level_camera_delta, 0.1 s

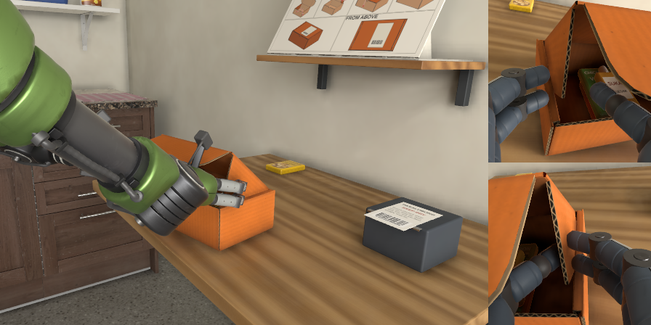R -14 231 676, 57 30 76, 79 6 -61, 0, tips 0 -11 145, 12 6 145, -12 8 145. L -179 226 795, 83 30 47, 52 -11 -85, 34, tips 0 26 146, 12 -25 146, -12 -25 146. Base. Camera 1135, 1 26 97, 100 -3 0

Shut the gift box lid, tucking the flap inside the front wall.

R500500500500500500499t500502499i500494498m500500500 L472498507487519503501t500499500i500499500m500500500 B500500500
